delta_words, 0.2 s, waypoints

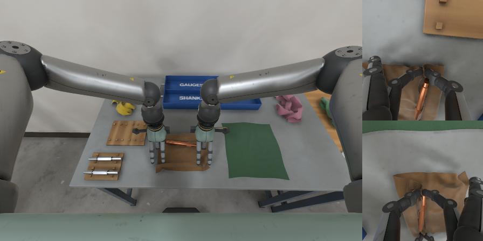R 95 632 323, 1 100 0, 0 0 -100, 0, tips 0 -12 143, 23 95 135, 0 5 143, -23 95 135. L -100 648 331, 0 100 0, 1 0 100, 0, tips 0 12 143, 23 -90 140, 0 -5 143, -23 -88 141. Base. Head 0 54. Camera 668, 0 81 58, 100 0 0

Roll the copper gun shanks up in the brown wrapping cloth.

R right 0t500510496i500493504m500487494r500493504 L right 0t500489495i500500500m500512494r500504503 B500500500 E499500
